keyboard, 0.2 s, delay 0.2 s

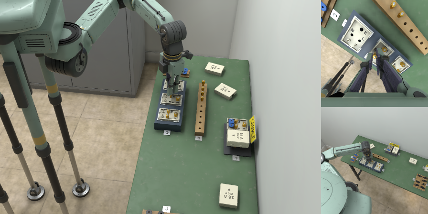R 44 910 1039, 0 100 0, 53 0 -85, 9. Base. Camera 993, 0 70 72, 100 -1 0

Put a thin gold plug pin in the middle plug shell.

> f6 x2
